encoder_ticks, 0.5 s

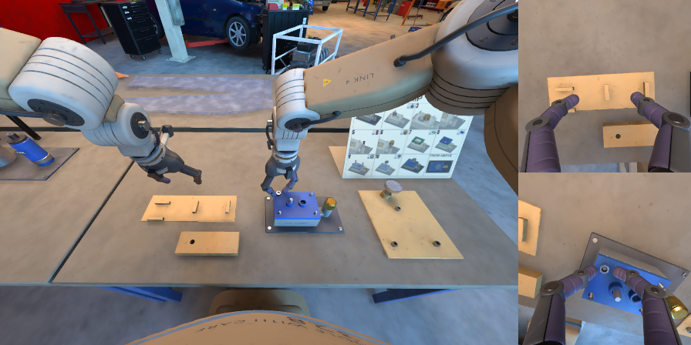R joints 118 -8 -127 82 -53 31 -108, 416 -59 87, 0 0 -100, 33 -95 0, 20, tips 0 -18 146, 0 18 147. L joints 129 28 -121 123 -63 2 -90, 410 217 143, 31 0 -95, -2 -100 0, 72, tips 0 45 146, 0 -44 147. Torso joints 430. Base. Head 0 48. Camera 107 1 517, 67 0 -75, 0 -100 0
3395,1962,602,2978,1448,2400,821,20,0,-18,146,0,18,147,3515,2361,670,3443,1337,2073,1022,72,0,45,146,0,-44,147,430,0,0,2048,2050,2595

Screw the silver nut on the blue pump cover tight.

3436,1933,520,3000,1562,2431,255,20,0,-18,146,0,19,147,3516,2361,670,3442,1336,2075,1022,71,0,44,146,0,-44,147,429,0,0,2048,2050,2595
